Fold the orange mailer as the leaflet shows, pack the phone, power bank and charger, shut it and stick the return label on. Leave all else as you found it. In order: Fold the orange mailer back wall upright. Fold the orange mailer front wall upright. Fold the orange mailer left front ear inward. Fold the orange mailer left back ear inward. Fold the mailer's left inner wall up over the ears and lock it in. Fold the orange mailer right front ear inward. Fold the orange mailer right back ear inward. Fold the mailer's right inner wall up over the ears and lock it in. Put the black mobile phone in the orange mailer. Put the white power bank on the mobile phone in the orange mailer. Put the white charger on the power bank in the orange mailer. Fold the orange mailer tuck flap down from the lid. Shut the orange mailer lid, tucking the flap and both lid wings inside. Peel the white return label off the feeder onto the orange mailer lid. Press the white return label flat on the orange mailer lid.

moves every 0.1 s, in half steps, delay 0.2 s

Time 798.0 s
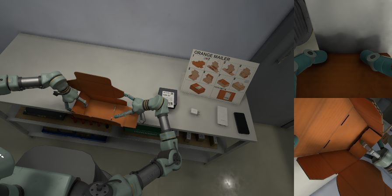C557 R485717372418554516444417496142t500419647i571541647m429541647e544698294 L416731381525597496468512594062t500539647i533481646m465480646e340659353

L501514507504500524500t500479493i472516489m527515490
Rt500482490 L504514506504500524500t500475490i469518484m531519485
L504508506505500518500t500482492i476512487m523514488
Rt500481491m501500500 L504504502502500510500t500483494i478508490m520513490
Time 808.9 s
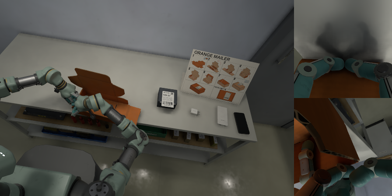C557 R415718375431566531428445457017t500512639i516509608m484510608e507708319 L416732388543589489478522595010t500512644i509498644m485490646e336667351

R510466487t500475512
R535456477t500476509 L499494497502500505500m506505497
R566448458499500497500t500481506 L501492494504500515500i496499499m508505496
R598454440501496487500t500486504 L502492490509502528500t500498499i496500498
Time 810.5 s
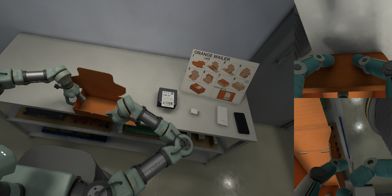C557 R483711346479597513427493432009t500500647i516509608m484510608e551670300 L415724386512599497474506596035t500526647i522488646m478487646e347651355

R579508486492484474500 L536458488491450487500
R544502491496490485500 L551480490484432482500
L557492491481424480500
R503498499 L559494492476422480500
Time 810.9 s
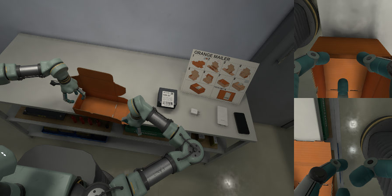C557 R505713343499600506437504423009t500500647i516509608m484510608e557662293 L418711384516599497460509591049t500533647i528484646m472483646e346645354

L561492491473422481500
L561492491472422480500
L560492490471424482500
L550494492473434483500
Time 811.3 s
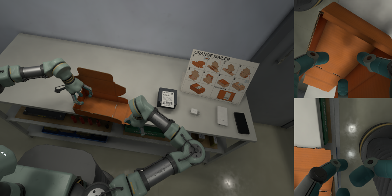C557 R508713342502600505438505421009t500500647i516509608m484510608e557662292 L429710382529595494426526562050t500533647i528484646m471483646e348651355

L538494493477448487500
L524496496484468491500
hold
hold
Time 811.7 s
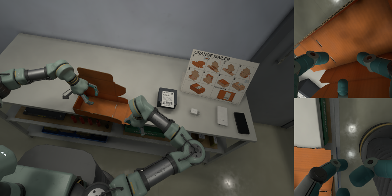C557 R508713342502600505438505421009t500500647i516509608m484510608e557662292 L439709381541591493412542522050t500533647i528484646m471483646e351657356

hold
L497498497500500500500
hold
Rt500499500i500500501m500500501
Rt500486505i504502514m496502513
Rt500461508i520512533m480511532 L498496499
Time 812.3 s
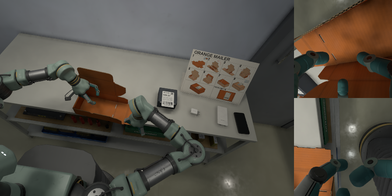C557 R508713342502600505438505421009t500500647i516509608m484510609e557662292 L441709381543590493411544514050t500533647i528484646m471483646e351658356

Rt500439504i542524536m458524536
Rt500437495i549528522m451528522
Rm465520506
Rt500479494
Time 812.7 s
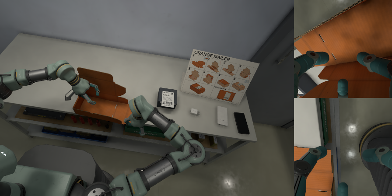C557 R508713342502600505438505421086t500451655i545526645m455526646e557662292 L441709381543590493411544514050t500533647i528484646m471483646e351658356

Rt500491497i506504499m495503499
hold
Rm499501500 Lt500499500m501500501
Lt500485500i497501503m503502503
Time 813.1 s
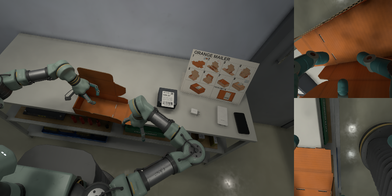C557 R508713342502600505438505421142t500419647i571541646m430540646e557662292 L441709381543590493411544514050t500533647i528484646m471483646e351658356

Lt500468500i492502507m507505507
Lt500451492i487503508m511507508
Lt500451484i490502506m508505506
Lt500465484i491503502m508505501
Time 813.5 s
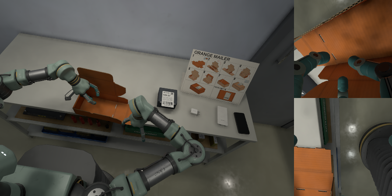C557 R508713342502600505438505421142t500417646i572541646m429541646e557662292 L441709381543590493411544514031t500511648i525484652m474485652e351658356

Li495502500m504503500
Li495503499m505503499
Lt500497498m503502500
L497500497
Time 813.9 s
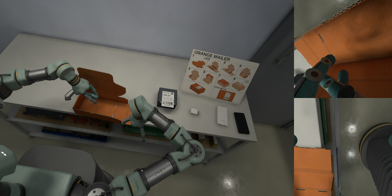C557 R508713342502600505438505421142t500417646i572541646m429541646e557662292 L441709381543590493411544514033t500468632i516486656m482490656e351658356

L498512499
L497530503500498500500i499500500
L498558508500496500500
L498578510
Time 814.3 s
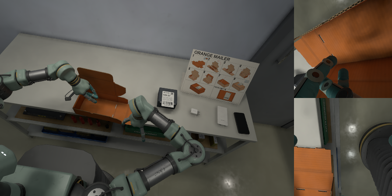C557 R508713342502600505438505421142t500417646i572541646m429541646e557662292 L441710381543590493411544514030t500466630i513488655m484492656e351658356

L498582508500496500500
R498498499 L497572505
R496506505500496500500 L497558503
R493520510500494500500 L496550500
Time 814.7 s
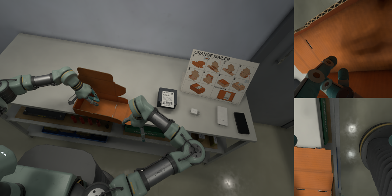C557 R508713342502600505438505421142t500417646i572541646m429541646e557662292 L441723383543590493411544512030t500466630i513488655m485492656e352665355

R482552511 L491540500
R470578513 L485534500
R464588516 L478526501
R467576529 L476524500
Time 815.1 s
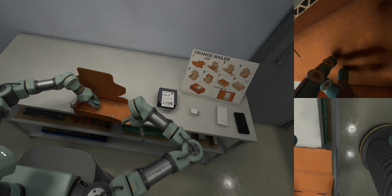C557 R506719344502600505440505420142t500417646i572541646m429541646e557664293 L441732384543590494411544512030t500466630i513488655m485492656e353671355

R484548550498498499500 L481522498
R496522571496498498500 Lm500507499
R496502584493496497500 L493518497498498504500i500506500m500510499
R483496589490496498500 Lm501512499
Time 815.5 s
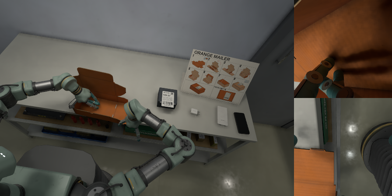C557 R502731350502600504441505420142t500417646i572541646m429541646e552672299 L438734384545589495412545513036t500466630i512482655m486482656e350673354

R462494584490496498500 Li499508500m500513499
R442494573490496498500 Lm500515499
R425492553490496498500m499498500 Li500509499m501517498
R415494531488496497500m498498500 Li498511498m500518498
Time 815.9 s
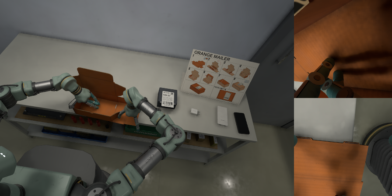C557 R498731365503600498443500418142t500417646i572541646m430542647e543671311 L438734384545589495412546512036t500466630i512482656m486482656e350674354

R412494506488496497500 Li499511498m499518498
R417496484490496498500m497500499 Li502510499m500519497
R434496472492498498500 L490518498i501511499m500520497
R452498471494498499500 Li501512499m500521497
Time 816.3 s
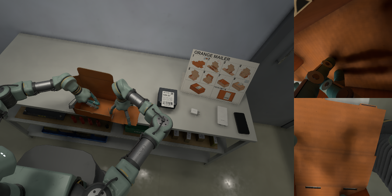C557 R484731370505599491445495416142t500417646i572541646m430539647e530669323 L438734384546589495412546512034t500466630i512484655m486484656e350674354

R474498479m497502499 Li501512499m500521497
Rm498503499 Li501513499m500522496
Lm500523496
Li501512499m500523496
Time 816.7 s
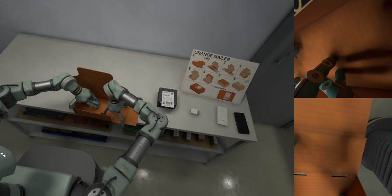C557 R477731365506599488446493416142t500417646i572541646m428539647e526670326 L439733384546589495412546513032t500466630i512486655m486486656e350674354

Rm500502499 Lm498522496
Rm501502499
Rm501502500 Li502506499m496519496
Rm501502500
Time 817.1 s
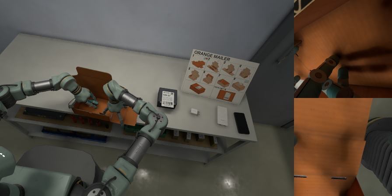C557 R476731365506599488446493416142t500417646i572541646m427541646e526670326 L438733384546589495412546513026t500466630i512492655m487493655e349673354

R499500502 Li501504500
Rm502501500 Li500504500m495517497
Li501503500
R498498499 Li502501500m495516497
Rm501500501 Li502500500
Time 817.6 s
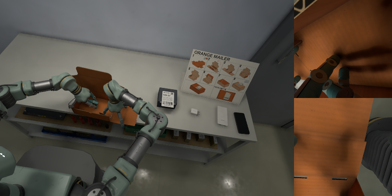C557 R477731366506599488446493416142t500417646i572541646m429542646e526670326 L438733384546589495412546513025t500466630i512492655m487494655e349673354

Li502499501
Li502499501m496516497
Li502498501
Li502498500
Li502497500
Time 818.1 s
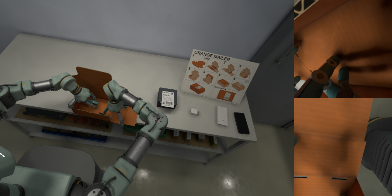C557 R476731365506599488446493416142t500417646i572541646m429541647e526670326 L438733384546589495412546513026t500466630i511492655m486493654e349673354

hold
Li502497501
Li500498500
Li499499500m496516498
Rm500499500
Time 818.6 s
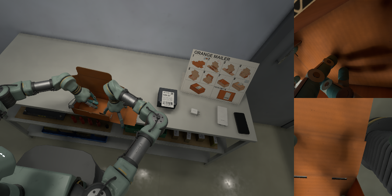C557 R476731365506599488446493416142t500417646i572541646m429541647e526670326 L438733384546589496412546513028t500466630i513488655m487494654e349673354

Lm495516498
Lm492514499
Rm500501499
Lm491514499
hold
Rm500502500
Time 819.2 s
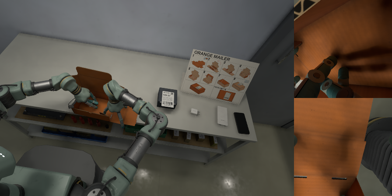C557 R476731365506599488446493416142t500417646i572541646m429540647e526670326 L438733384546589496412546513028t500466630i513488655m487493655e349673354

Lm491514499
Rm499502500
Lm493514498
Lm495516497
Lm489512499
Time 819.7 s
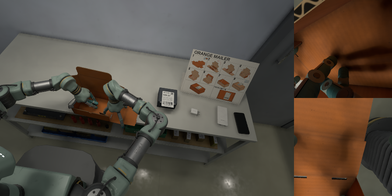C557 R476731365506599488446493416142t500417646i572541646m429541647e526670326 L438733384546589496412546513028t500466630i513488655m487493655e349673354

Lm489513499
Lm488512499
hold
Lm488512500
Rm500502499 Lm490513499
Lm489513500
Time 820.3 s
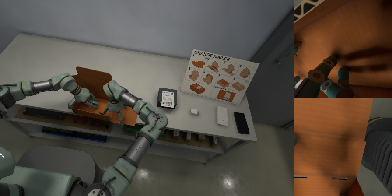C557 R476731365506599488446493416142t500417646i572541646m429541647e526670326 L438733384546589496412546513029t500466630i513488655m486493655e349673354

Lm488512500
Lm487512500
Lm490513499
Rm499501500 Lm492515498
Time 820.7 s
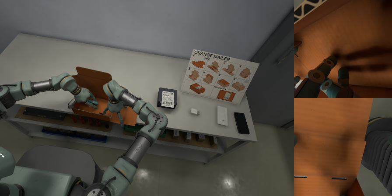C557 R476731365506599488446493416142t500417646i572541646m429541646e526670326 L438733384546589496412546513028t500466630i513488655m487493655e349673354

Lm486511499
hold
Lm484510500
Lm483510499
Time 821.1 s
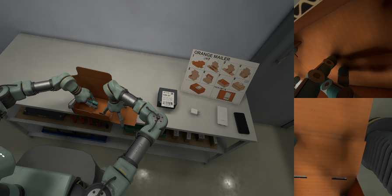C557 R476731365506599488446493416142t500417646i572541646m429542646e526670326 L438733384545589496412546513027t500466630i513488655m488494655e349673354

Lm483510499
Rm500501500 Lm483509499
Rm500500499
Rm500500499 Lm483509498
Lm485511498
Rm500501500 Lm479508500
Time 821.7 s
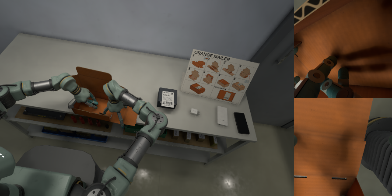C557 R476731365506599488446493416142t500417646i572541646m429541647e526670326 L438733384545589496412546513029t500466630i513488655m485492655e349673354

Lm486511500
Rm500501501 Lm487512501
R508498506
R521498516503502499500
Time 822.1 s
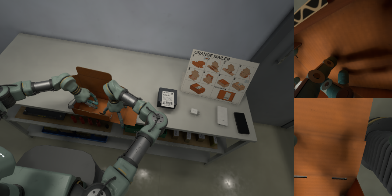C557 R476731365506599488446493416142t500417646i572541646m429541646e526670326 L438733384545589495412546513031t500466630i512487655m483491653e349673354

R543498526506502501500 Lm487512501
R565494530511504501500 Lm487512501
R576476522510504502500 Lm487512501
R571448508508504502500
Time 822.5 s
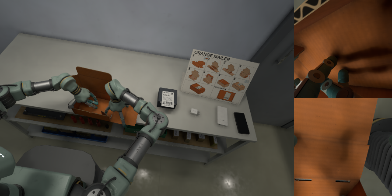C557 R479731368506599489445494416142t500417646i572541646m428541647e527669326 L438733384545589496412546513030t500466630i512488655m484492654e349673354

R561422502506502501500m500499500 Lm485511501
R555408499506502501500 Lm485511501
R561420521504504502500 Lm486512500
R571446552501508503500
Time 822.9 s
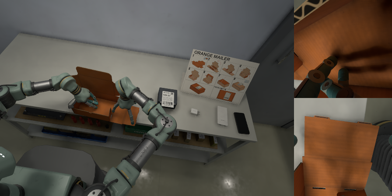C557 R492724370504600494444498417142t500417646i572541646m429541647e535665321 L438733384545589496412546513029t500466630i512488655m485492655e349673354

R581476583498512504500 Lm485511500
R585494603498514504500 Lm486512500
R574512598498514504500
R551530581 Lm487512499
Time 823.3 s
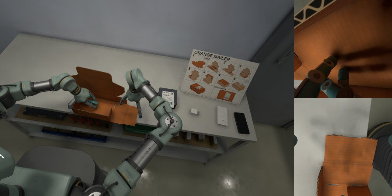C557 R504713378503600495440498420142t500417646i572541646m429541647e536657319 L438733384545589496412546513029t500466630i512488655m485492655e349673354

R518556552500506500500 Lm489513499
R487582527 Lm487512499
R468590503 Lm484511500
R461576484503502499500
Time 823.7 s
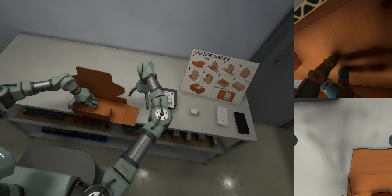C557 R514717392500600494435495424142t500417646i572541646m429541647e527658327 L438733384546589496412546513029t500466630i512488655m486493655e349673354

R467548463503504497500
R473522439505506498500e552530460 Lm484511500
R469506424506510496500e558528452
R458498419509512495500e551522455 Lm484511500
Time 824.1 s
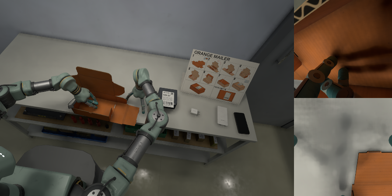C557 R508730391501600495434497425142t500417646i572541646m429541647e527666326 L438733384546589496412546513029t500466630i512488655m485492655e349673354

R440498429509514495500
R427498442509514495500m501502499
R416498463509514495500 Lm484510500
R410498485510516493500m500503499
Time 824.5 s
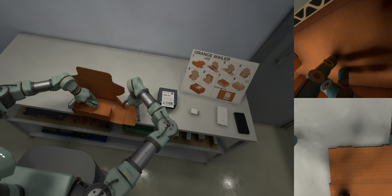C557 R502731378504600500429503429142t500417646i572541646m428539647e536670318 L438733384545589496412546513029t500466630i512488655m485492655e349673354

R410498509510516493500m499504499
R418498530509516495500 Lm485511500
R434498542509514495500m498503499
R456498543508512497500 Lm486512500
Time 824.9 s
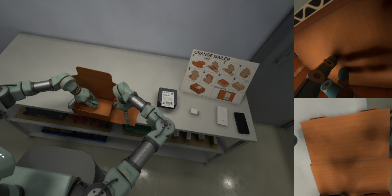C557 R487731374508600506423510437142t500417646i572541646m431540647e532672321 L438733384545589496412546513029t500466630i512488655m485492655e349673354

R475500535m497501499
R491500520503504499500
Rm497500499 Lm485511500
Rm497499499
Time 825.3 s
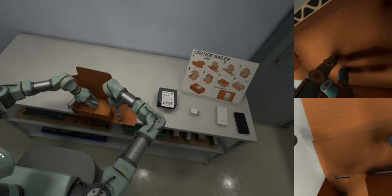C557 R478731381511599509418514444142t500418646i572541646m430543647e523673328 L437733384546589496412546513029t500466630i512488655m485492655e349673354

R500498500
hold
Rm499499500
hold
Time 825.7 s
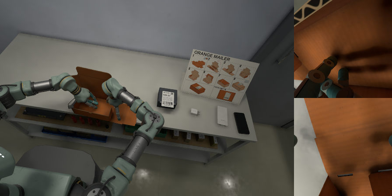C557 R477731382511599510418515444142t500417646i572541646m428542646e522673328 L438733384546589496412546513029t500466630i512488655m485492655e349673354

Rm499498500 Lm485512500
hold
hold
Rm500499500 Lm485511500
hold
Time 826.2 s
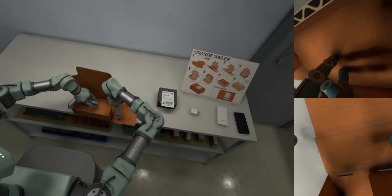C557 R477731382511599510418515444142t500417646i572541646m428541646e522673328 L437733384546589496412546513029t500466630i512488655m485492655e349673354

hold
Rm500499501
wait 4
Rm500499500
Lm484511500
hold
Rm500500499
hold
hold
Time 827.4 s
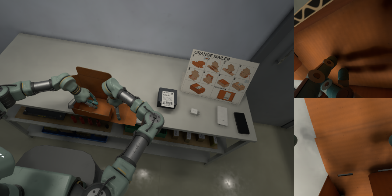C557 R477731382511599510418514444142t500417646i572541646m429541647e522673328 L437733384546589496412546513029t500466630i512488655m485492655e349673354

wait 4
Rm499500500
hold
hold
Rm498500500
hold
hold
hold
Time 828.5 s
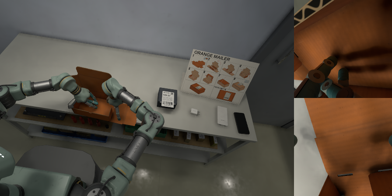C557 R477731382511599510418515444142t500417646i572541646m429541647e522673328 L437733384546589496412546513029t500466630i512488655m485492655e349673354

hold
hold
Lm485512500
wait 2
Lm485512500
hold
Rm499500499
Lm484511500
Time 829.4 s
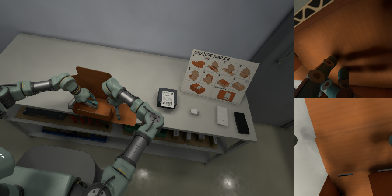C557 R477731382511599510418515444142t500417646i572541646m429541647e522673328 L437733384546589496412546513029t500466630i512488655m485492656e349673354

hold
Lm482510500
hold
Lm483511500
R501500498 Lm485512500
R508500488499498502500 Lm483511500
R517498477497494503500
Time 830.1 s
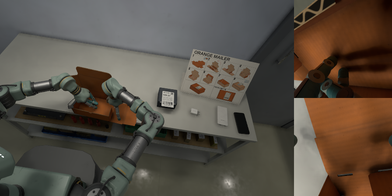C557 R477731382511599510418515444142t500417646i572541646m429541646e522673328 L437733384545589496412546513029t500466630i512488655m485492656e349673354

R538496460492490503500
R555492453489486504500m500499500
R562474460491486505500
R558452474493488506500
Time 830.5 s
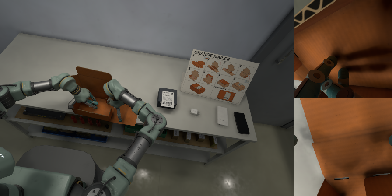C557 R480731379509599509420513441142t500417646i572541646m428541646e526672326 L437733384546589496412546513029t500466630i512488655m485492656e349673354

R552424489494492504500m500501500
R546412495495494502500
R538420500
R526442501497498501500
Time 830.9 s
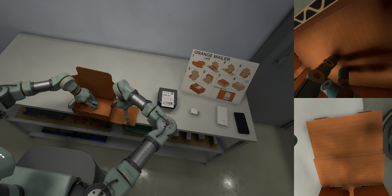C557 R490724373506600505424508435142t500417646i572541646m429540646e535667320 L437733384545589496412546513029t500466630i512488655m485492656e349673354

R513470500 Lm484511500
hold
Lm482510500
hold
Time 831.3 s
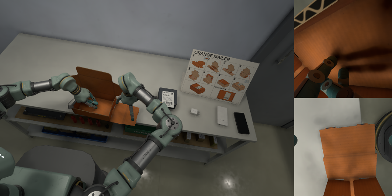C557 R496712373505600503425506434142t500417646i572541646m428541646e538659318 L437733384545589496412546513029t500466630i512488655m485492656e349673354

hold
R500502496504502502500t500503501i496498502m504498502 Lm483511499
R502506490509504504500t500507502i492495503m509495503
R503510484513506506500t500503500i498499500m502499500 Lm483510499
R505510480515508507500t500503501i496498501m504498501 Lm482510499
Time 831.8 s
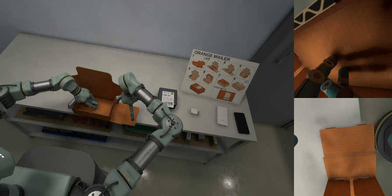C557 R496713372505600504425506434142t500419647i570540647m430540647e538659318 L437733384545589496412546513029t500466630i512488655m486492656e349673354

R503510479514508509500t500500499i501501498m499500498 Lm482510499
R503508479516508509500t500503499i499499499m502499499 Lm481509499
R502510481516508509500i499499499m502499499 Lm481509499
R502508481516508509500t500504499i498498499m503498499 Lm480509498
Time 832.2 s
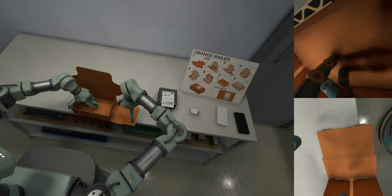C557 R496715369501599512422508438136t500423647i566538648m435538647e543663312 L438733384545589496412546513028t500466630i512488655m486493655e349673354

R502510481514508509500t500504500i497498500m504498500 Lm479508499
R503510479514508509500t500504500i497498500m504498500 Lm478507499
R502510481514508509500t500503500i496498500m504497500 Lm480508498
R504510482516508509500t500506500i493496500m504497500
